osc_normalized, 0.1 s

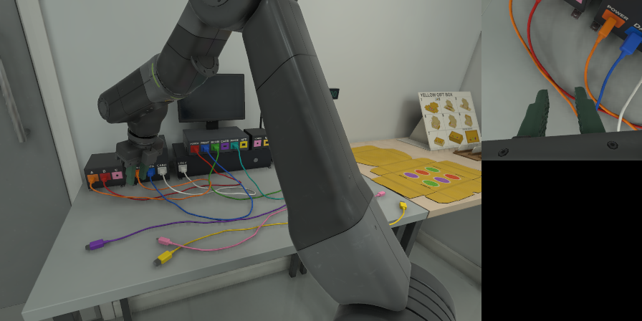R 605 312 880, 26 23 -94, 65 -76 0, 28. Base. Camera -60 241 1195, 87 -31 -39, -32 -95 3

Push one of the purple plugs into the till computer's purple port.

[-0.069, 0.025, -0.005, -0.001, -0.001, 0.105, 0.48, 0.000, 0.000, 0.000]
